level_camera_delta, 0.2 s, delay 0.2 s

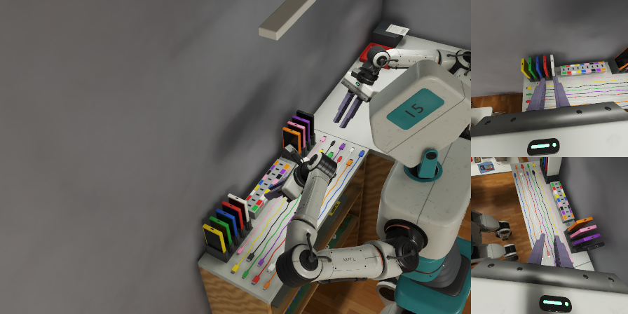R 231 1313 1376, -49 83 -28, -53 -2 85, 24. L -24 1259 1033, -55 77 33, 52 0 85, 20. Base. Camera 1544, -8 72 69, 99 11 0

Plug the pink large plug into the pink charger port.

R498500499500500500500 L499500498500500500500 B500500476
